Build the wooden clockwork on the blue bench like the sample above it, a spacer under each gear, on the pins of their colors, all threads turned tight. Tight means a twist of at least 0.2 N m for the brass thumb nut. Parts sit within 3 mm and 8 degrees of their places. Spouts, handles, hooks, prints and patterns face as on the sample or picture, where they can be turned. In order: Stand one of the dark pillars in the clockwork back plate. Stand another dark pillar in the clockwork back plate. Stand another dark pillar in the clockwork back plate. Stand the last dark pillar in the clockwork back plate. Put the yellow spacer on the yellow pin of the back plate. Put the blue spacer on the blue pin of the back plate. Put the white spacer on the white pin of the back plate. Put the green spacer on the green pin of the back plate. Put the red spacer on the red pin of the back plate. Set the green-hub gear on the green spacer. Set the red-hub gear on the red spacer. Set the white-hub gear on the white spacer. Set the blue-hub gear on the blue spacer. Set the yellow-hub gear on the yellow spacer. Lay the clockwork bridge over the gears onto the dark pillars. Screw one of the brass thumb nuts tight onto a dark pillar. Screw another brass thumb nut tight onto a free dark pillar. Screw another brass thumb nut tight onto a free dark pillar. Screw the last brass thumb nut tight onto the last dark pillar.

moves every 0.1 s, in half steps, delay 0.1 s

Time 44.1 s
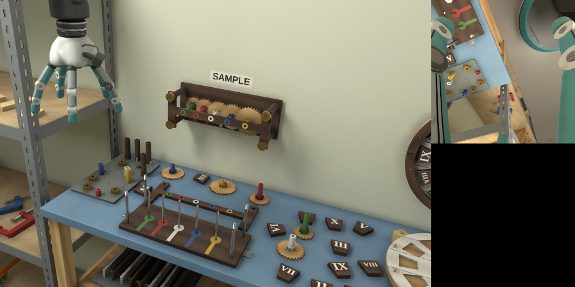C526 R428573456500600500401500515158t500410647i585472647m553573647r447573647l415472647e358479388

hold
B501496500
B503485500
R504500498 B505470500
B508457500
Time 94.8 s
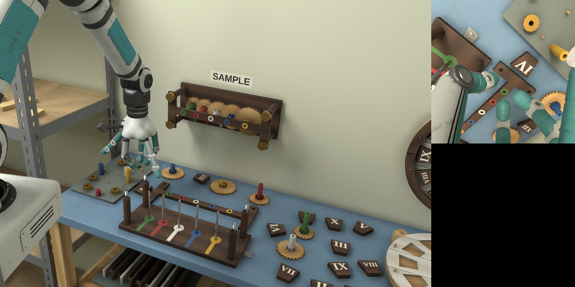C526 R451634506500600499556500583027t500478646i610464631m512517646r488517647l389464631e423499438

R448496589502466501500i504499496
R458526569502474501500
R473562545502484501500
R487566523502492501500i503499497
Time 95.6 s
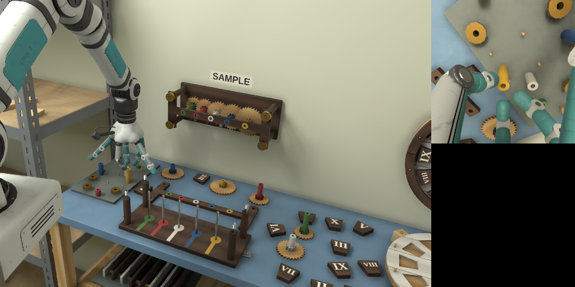C526 R439648526500600500533500594027t500478646i612464630m512517646r488517647l387463629e420514455

hold
R501510498500498500500
R503522500
R503524500
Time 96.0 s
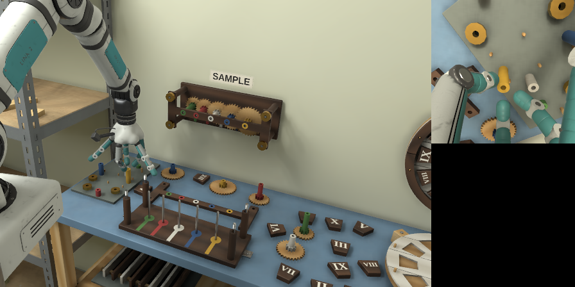C526 R439650525500600500533500595027t500478646i612464630m512517646r488517647l387463629e420515455

R502520497501500498500t500501500i501499499m499499500r501499500
R501512496t500505500m497496500r503496500
R500504497
Rt500505500i501500499m497496500r503496500
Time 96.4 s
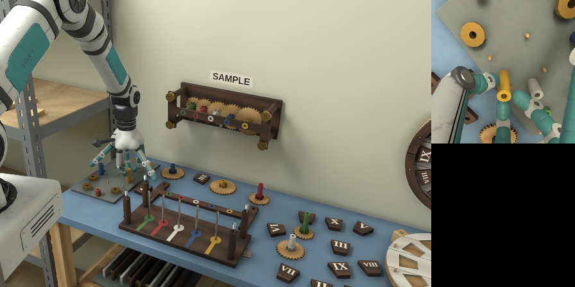C526 R439654525500600500532500595021t500481646i612463630m511515647r489515647l387463629e420517457

Rt500505500m497496500r503496500
Rt500505500m497496500r503496500
Rt500499500m500499500r503495500
Rt500503498m498497498r502497498
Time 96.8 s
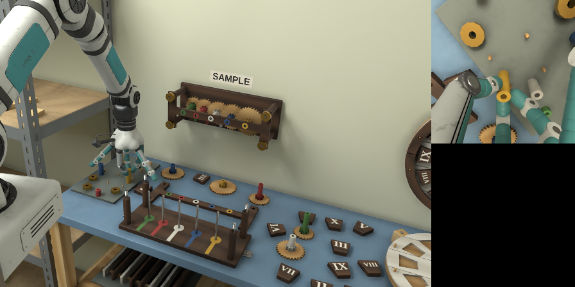C526 R439654526500600500532500595013t500485647i611464631m509512648r492511648l387463629e420517457

Rt500511494i499500501m494492495r505493495l503501502
R500488497t500517490i496501503m491489492r507490492l506502505
R501476498t500513493i493502506m494491494r506492494l506502505
R501474498i494502505m494490494l506502505
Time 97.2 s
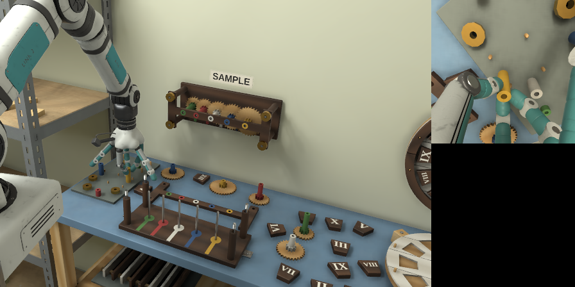C526 R439652526500600500532500595010t500487646i608465633m507512647r493510646l391464632e420517457

R501480498i494502505m495490494l506502505
R500488497i495502504l506502505
Rl506502504
R501498498l506502504
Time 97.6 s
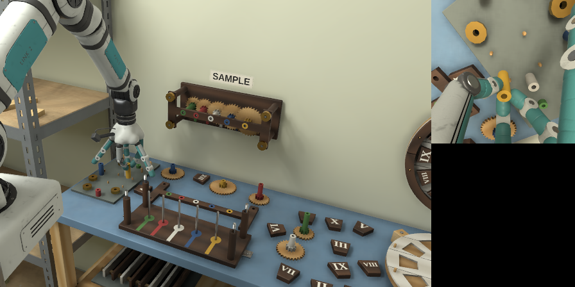C526 R439649525500600500532499595010t500486646i602467639m508511647r493510646l398467638e420515455

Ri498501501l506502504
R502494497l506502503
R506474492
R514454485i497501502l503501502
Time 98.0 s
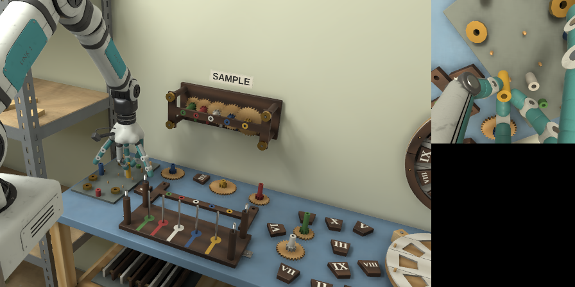C526 R440648525500600500532500595010t500486646i599468640m508511647r493510646l406469643e420514455

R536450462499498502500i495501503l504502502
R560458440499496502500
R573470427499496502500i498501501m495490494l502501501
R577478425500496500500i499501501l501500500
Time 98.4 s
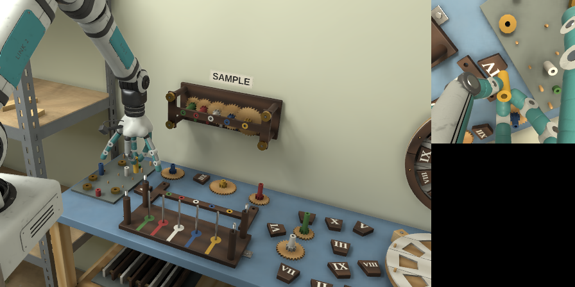C526 R449639516500600500531500595010t500486646i595469643m508511647r493510646l410471645e422507448

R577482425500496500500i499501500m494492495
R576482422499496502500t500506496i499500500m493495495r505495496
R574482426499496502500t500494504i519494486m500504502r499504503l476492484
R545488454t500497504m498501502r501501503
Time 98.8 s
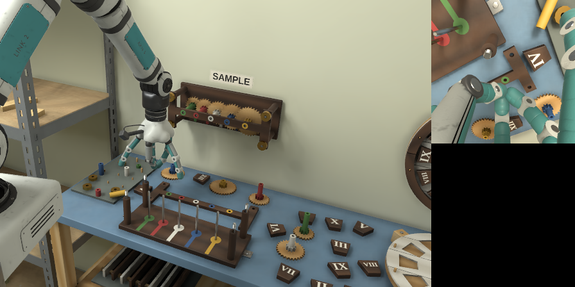C526 R466635499498600500528500596000t500494642i594470643m507506644r494505644l410471645e429501438

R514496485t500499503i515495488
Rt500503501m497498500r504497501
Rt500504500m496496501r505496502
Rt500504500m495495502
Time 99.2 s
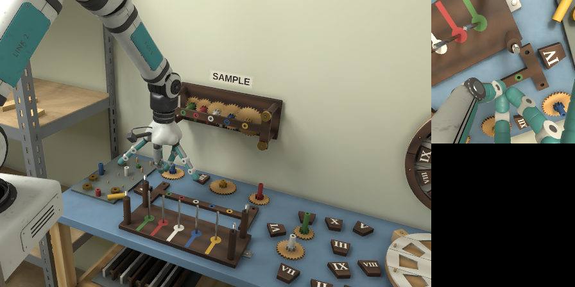C526 R470634496498600500527501596002t500492647i612464630m507508647r494506648l387463630e432500435

Rt500502499r505496499
R500494497499504504500t500497500m497499500r502499499
R501488498497512508500t500485501m505509500r495510500
R489488502493518512500t500480501m511519498r489519498
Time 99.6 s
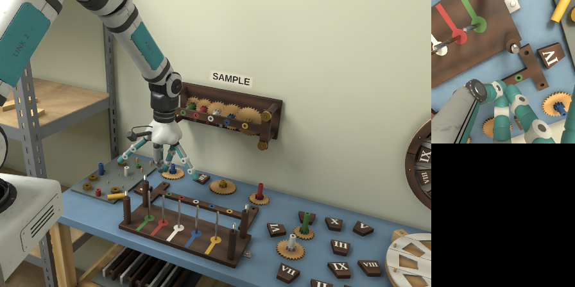C526 R470633496496600499530502596001t500491647i613464629m507506651r494505651l387463629e432500435

R471492505490524517500t500480499m513520496r487521496
R454500508487528520500t500486499m510515497
R446504509486528519500t500492499
R440504510484528518500
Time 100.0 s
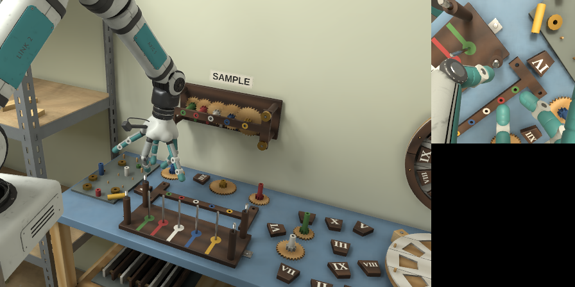C526 R462633497483598492546515587046t500468647i613463629m518525647r482525647l387463629e433502437

R440502510484528518500
R443500509484526518500
R441496508484526518500
R444500508482526517500
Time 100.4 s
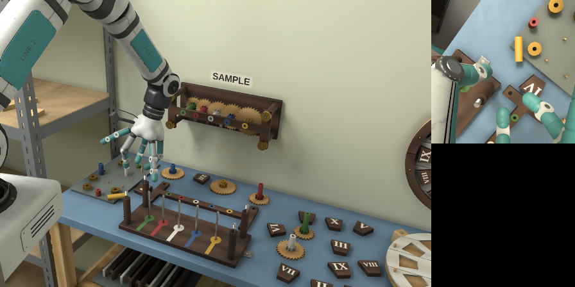C526 R449633499468593485560532573051t500466647i613463629m520527647r480527647l387463629e432506442

R450506507480526517500
R460524507478526516500
R471542505478526516500
R480560503478524516500
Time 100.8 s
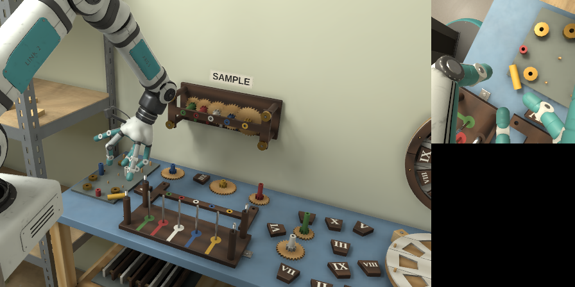C526 R438637501453586479568550553051t500466647i613463629m520527647r480527647l387463629e432511448

R490572500479522514500
R497568498482518511500
R500552497487512508500
R500528497492506504500
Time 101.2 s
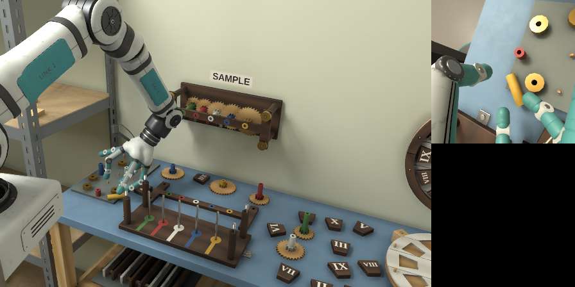C526 R436651501442577473569564533051t500466647i613463629m520527647r480527647l387463629e438527456

hold
hold
hold
hold
